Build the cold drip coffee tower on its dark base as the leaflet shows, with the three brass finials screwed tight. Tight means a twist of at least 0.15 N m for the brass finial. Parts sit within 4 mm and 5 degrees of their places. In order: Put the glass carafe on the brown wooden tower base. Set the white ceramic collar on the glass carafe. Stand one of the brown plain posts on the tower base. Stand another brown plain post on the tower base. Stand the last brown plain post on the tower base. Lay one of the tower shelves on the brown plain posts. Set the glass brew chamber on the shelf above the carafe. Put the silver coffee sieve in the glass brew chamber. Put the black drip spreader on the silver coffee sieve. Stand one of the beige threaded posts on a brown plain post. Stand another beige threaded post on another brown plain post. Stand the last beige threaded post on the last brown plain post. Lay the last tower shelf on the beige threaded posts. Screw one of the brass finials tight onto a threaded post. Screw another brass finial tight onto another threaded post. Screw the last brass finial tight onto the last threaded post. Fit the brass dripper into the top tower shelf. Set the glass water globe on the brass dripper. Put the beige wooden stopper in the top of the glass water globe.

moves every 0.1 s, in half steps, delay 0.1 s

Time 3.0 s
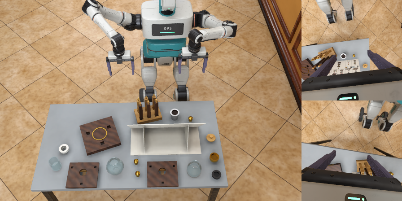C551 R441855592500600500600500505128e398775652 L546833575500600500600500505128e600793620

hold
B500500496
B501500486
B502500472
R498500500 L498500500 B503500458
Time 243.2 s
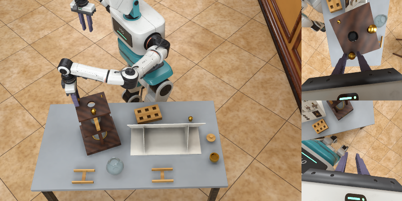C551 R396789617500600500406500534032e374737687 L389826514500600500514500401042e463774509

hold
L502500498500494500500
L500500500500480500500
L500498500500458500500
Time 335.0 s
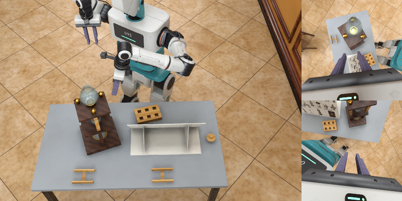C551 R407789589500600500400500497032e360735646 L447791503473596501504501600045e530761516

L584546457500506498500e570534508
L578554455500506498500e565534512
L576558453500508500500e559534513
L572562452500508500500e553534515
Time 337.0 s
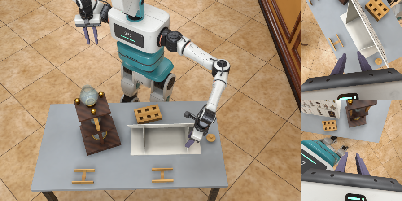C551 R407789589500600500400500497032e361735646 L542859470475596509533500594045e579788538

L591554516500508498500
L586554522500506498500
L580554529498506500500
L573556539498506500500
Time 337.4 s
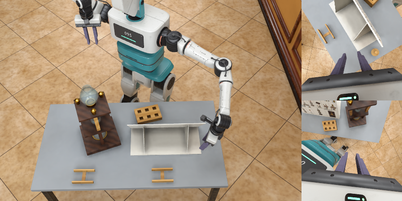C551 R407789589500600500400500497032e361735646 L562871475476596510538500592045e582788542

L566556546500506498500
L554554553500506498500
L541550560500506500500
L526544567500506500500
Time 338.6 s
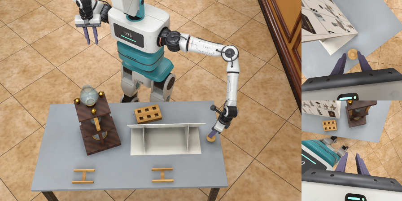C551 R407789589500600500400500497032e360735646 L577895509477597512548500588045e592783559

hold
L502512500
L504526502
L504538502
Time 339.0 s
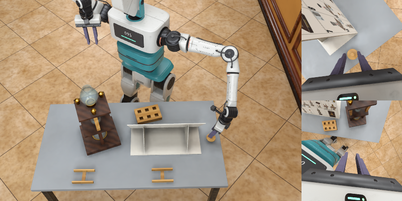C551 R407789589500600500400500497032e360735646 L577897509477597512548500588045e592783558

L502542500
L500534500
L500522500
L500512500
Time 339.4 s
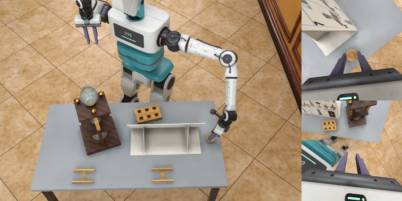C551 R407789589500600500400500497032e360735646 L577906509477596512548500588045e589786553

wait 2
L500500500500500500460
L500500500500500500460
L500500500500500500460
hold
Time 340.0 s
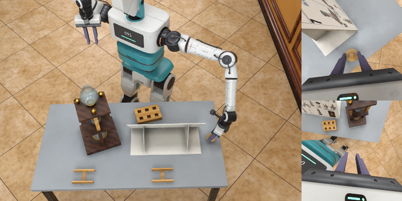C551 R407789589500600500400500497032e360735646 L577906509477597512548500588035e589786552

L500500500500500500465
hold
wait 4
L501484494
L501464484500498500500
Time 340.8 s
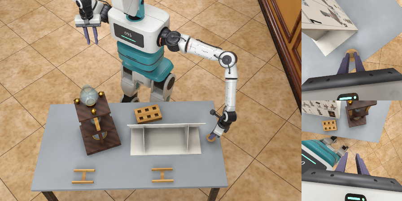C551 R407789589500600500400500497032e360735646 L577906509477597512548500588020e589786553

L503442468500494500500
L502426452500492500500
L499416444502490500500
L493412439502488500500
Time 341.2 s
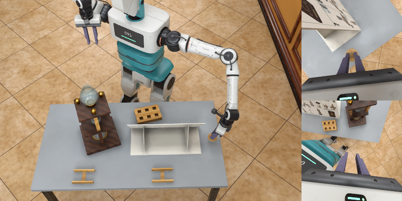C551 R407789589500600500400500497032e360735646 L578894502477597511545500590020e590785555

L486412436500486500500
L477416438500486500500
L467422439500488500500
L459430440500488500500
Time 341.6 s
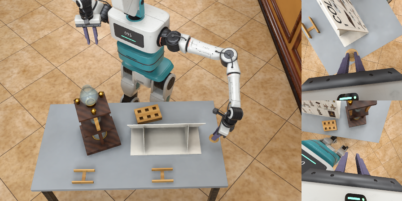C551 R407789589500600500400500497032e360735646 L574872487476597509534500594020e588785552

L447440443500488500500
L436450446500490500500
L426460451500490500500
L419470457500488500500
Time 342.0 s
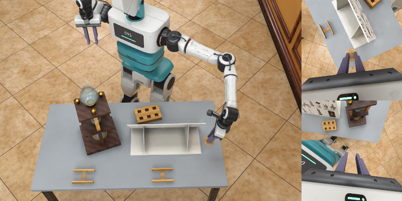C551 R407789589500600500400500497032e361735646 L564860476475597507527500596020e585786545

L414472468498488500500
L411468480498490502500
L408460492500488502500
L406456500500488500500
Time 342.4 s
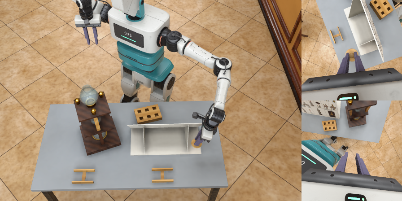C551 R407789589500600500400500497032e361735646 L542852468474597504517500599020e578788537

L405452508500488500500
Re500500502 L404448514500488502500e482488480
L408444518502488502500
L410442522502486500500
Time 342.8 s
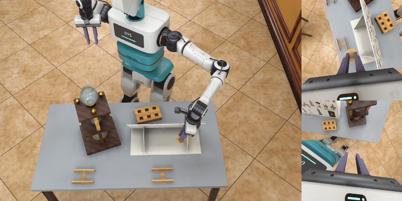C551 R407789589500600500400500497032e361735646 L521841470474597501507500600020e574786533

L411444526500486500500
L413442529500488502500
L415440531502488502500
L417442533502488500500
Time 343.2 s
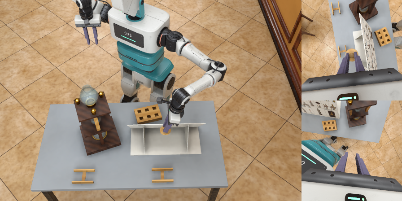C551 R407789589500600500400500497032e361735646 L504830475474597499498501600020e570784529

L417440533500488500500
L417440535500488500500
L416440537500486500500e446470471
L418440539500486500500e446466475
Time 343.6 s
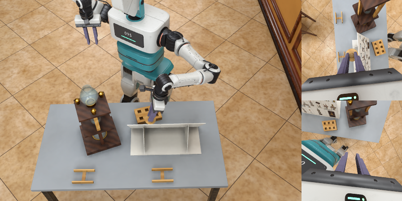C551 R407789589500600500400500497032e361735646 L483814484475597497487500599020e557778520

L418440539502488502500e440464477
L418440539502488502500
L418442537500488500500
L416444539500488500500
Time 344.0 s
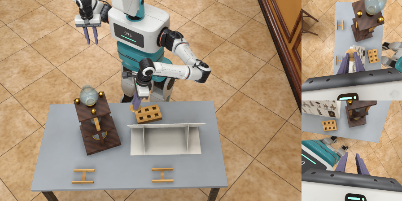C551 R407789589500600500400500497032e361735646 L464801492475597495477500597020e542770516

L414444539500492502500
L414446539500496502500
L412452540e425442511
L410456540e424440519
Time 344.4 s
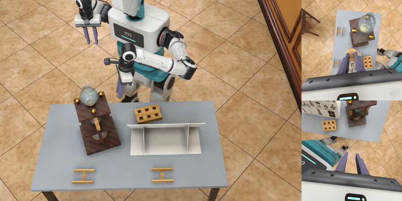C551 R407789589500600500400500497032e361735646 L448790500476597493472499596020e528763515

L408458538
L405468536
L409482530
L416496525
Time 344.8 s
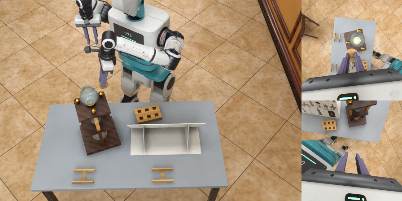C551 R407789589500600500400500497032e361735646 L427781508476597494472499596020e509752520

L428512518
L441526511
L460530502
L476526498
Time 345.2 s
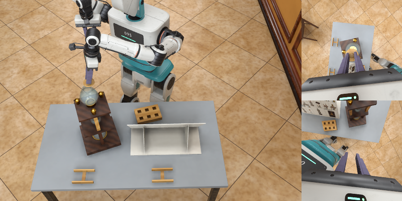C551 R407789589500600500400500497032e361735646 L409784513476597493472499596020e493752524

L488516499
hold
hold
hold
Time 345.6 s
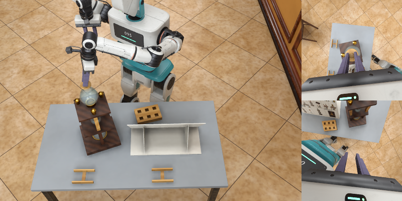C551 R407789589500600500400500497032e361735646 L407787513475597493472500596020e492753524

hold
L502502500
L502504500498500498500
L500506500
L500508500
L500510500
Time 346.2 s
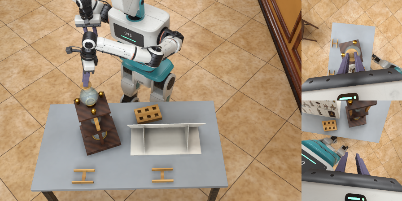C551 R407789589500600500400500497032e361735646 L407788513476597492472501596020e492754524

L500510498
L500510500
L500510500
L500510500
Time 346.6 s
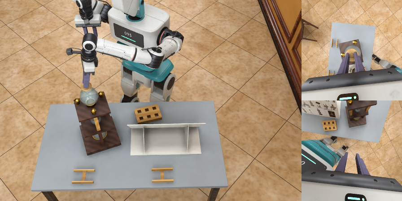C551 R407789589500600500400500497032e361735646 L407790513476597493472501596020e492754523

L500510500
L500512500
L500510500
hold
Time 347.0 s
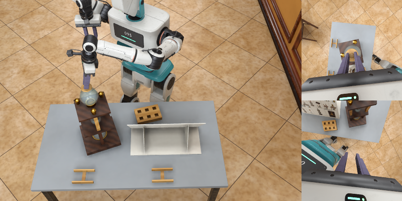C551 R407789589500600500400500497032e361735646 L407793513476597492472501596020e493756522

hold
L500502500500500500515
L500502500500500500512
hold
hold
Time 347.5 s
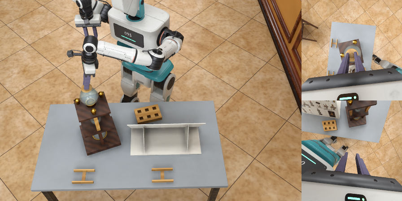C551 R407789589500600500400500497032e361735646 L407793513476597492472501596020e493756522

hold
hold
hold
hold
L500482500
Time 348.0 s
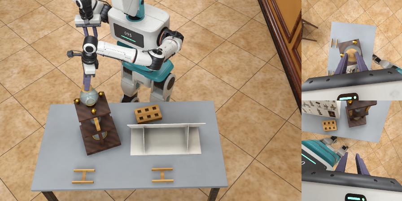C551 R407789589500600500400500497032e361735646 L407793513476597493472501596032e493756522

L502464500
L512454503
L526454506500500498540
L551462511503498494540
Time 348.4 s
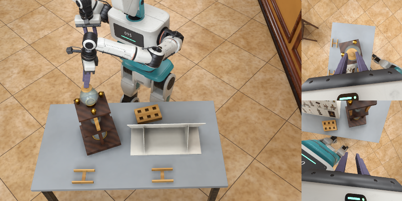C551 R407789589500600500400500497032e361735646 L409786513476597492472501596032e493752524

L575474515503500490540e551474496
L591486518503500490540e571472494
L597494521505500490540e579472497
L598502523505500488532e579480497
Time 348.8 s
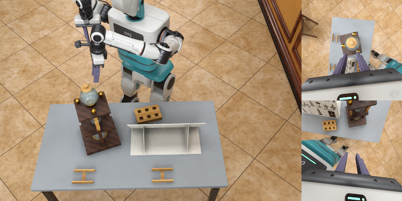C551 R407789589500600500400500497032e361735646 L423781516481598494472501596048e504748523

L598506523505500486500e578482503
L599510521505500486500e578488505
L599512521505500488500e580492509
L599516521505500488500e576500509
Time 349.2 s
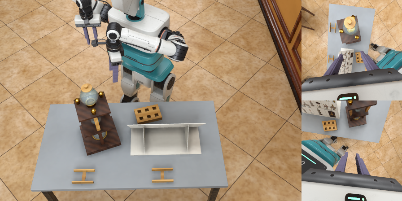C551 R407789589500600500400500497032e361735646 L445782521489599497472500596080e522744524

L594520522505500488500e570512504
L583526519503500488500
L567532514503500490500
L543530510
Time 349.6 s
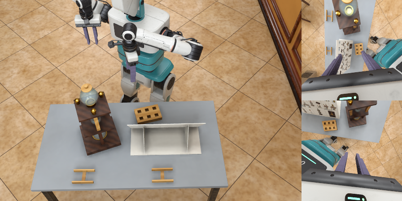C551 R407789589500600500400500497032e361735646 L468787526498600499472500596080e541747525

L522524504502500496500
L506514501
hold
hold
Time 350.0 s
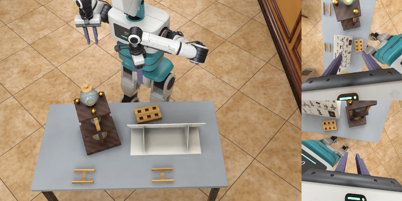C551 R407789589500600500400500497032e361735646 L472791527500600500472500596080e543749524

L500500500
hold
hold
hold
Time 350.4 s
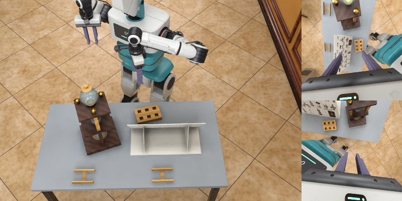C551 R407789589500600500400500497032e361735646 L472791527500600500472500596080e543749524

hold
hold
hold
hold
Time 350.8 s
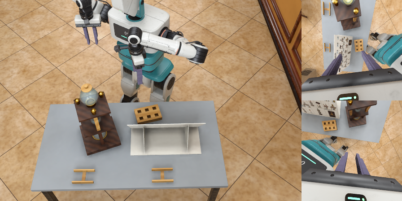C551 R407789589500600500400500497032e361735646 L472791527500600500472500596080e543749524

done
